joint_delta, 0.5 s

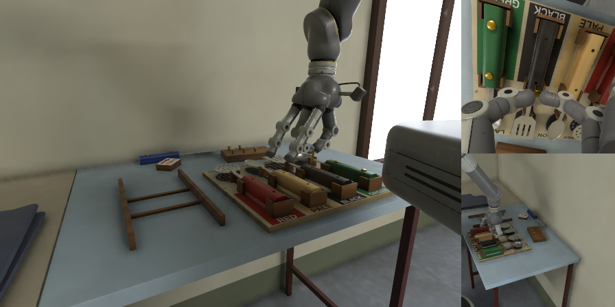R joints -11 17 10 128 -9 42 -116, 432 160 88, -4 6 -100, -56 82 8, 5, tips 0 -16 158, 30 116 165, 0 12 160, -30 110 167. Torso joints 719. Camera -166 371 248, 97 -2 -26, -3 -100 -2

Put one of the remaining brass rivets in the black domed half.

R498513499498500488505495t500502499i500502499m500497498r500500500
